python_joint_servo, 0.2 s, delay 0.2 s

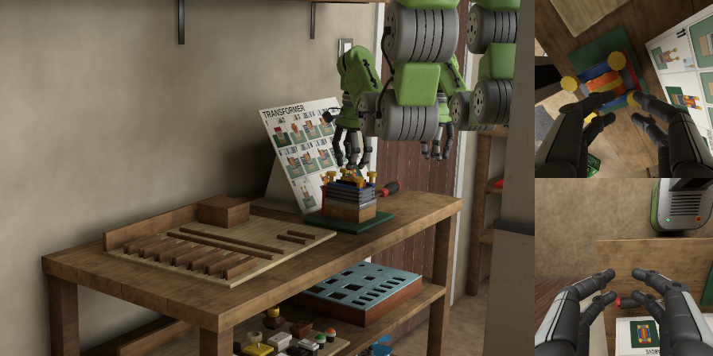R joints 51 -23 87 50 61 -149 -79, 332 -504 135, 0 0 -100, 0 100 0, 22, tips 18 -19 147, 18 19 147, -18 19 147, -18 -19 146. L joints -48 18 53 43 59 -147 -99, 430 -188 146, 1 0 -100, 89 -45 1, 22, tips 19 19 146, 18 -19 146, -18 -20 146, -18 19 147. Torso joints 761. Base. Camera -513 1476 536, 57 -79 -22, -81 -59 2
right.servo_j([0.882, -0.406, 1.512, 0.872, 1.067, -2.605, -1.383])
right.gripper.move(0.022)
right.move_thumb(0.018, -0.019, 0.147)
right.move_index(0.018, 0.019, 0.147)
right.move_middle(-0.018, 0.019, 0.147)
right.move_ring(-0.018, -0.019, 0.146)
left.servo_j([-0.837, 0.306, 0.919, 0.743, 1.032, -2.566, -1.734])
left.gripper.move(0.022)
left.move_thumb(0.019, 0.019, 0.146)
left.move_index(0.018, -0.019, 0.146)
left.move_middle(-0.018, -0.020, 0.146)
left.move_ring(-0.018, 0.019, 0.147)
torso.move(0.761)
base.move(0.000, 0.000, 0.000)

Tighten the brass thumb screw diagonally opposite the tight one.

right.servo_j([0.883, -0.407, 1.512, 0.873, 1.067, -2.605, -1.383])
right.gripper.move(0.023)
right.move_thumb(0.018, -0.020, 0.146)
right.move_index(0.018, 0.020, 0.147)
right.move_ring(-0.018, -0.019, 0.147)
left.servo_j([-0.835, 0.271, 1.083, 0.547, 0.931, -2.438, -0.965])
left.gripper.move(0.023)
left.move_thumb(0.019, 0.020, 0.146)
left.move_index(0.018, -0.020, 0.146)
left.move_ring(-0.018, 0.020, 0.146)
